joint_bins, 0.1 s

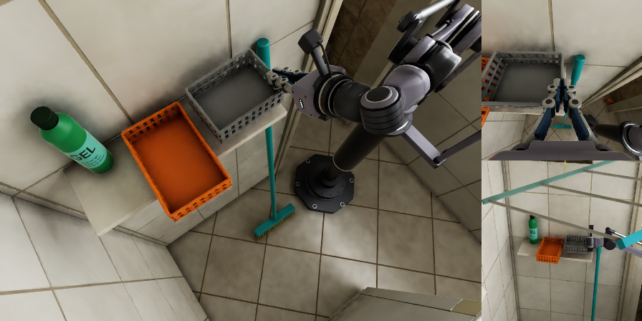R joints -10 16 64 -54 97 94, 442 -118 93, 2 -81 -59, -100 -3 1, 3. Camera 698 131 579, -19 -29 -94, -82 57 -1

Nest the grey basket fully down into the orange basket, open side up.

128 126 122 128 119 121 1
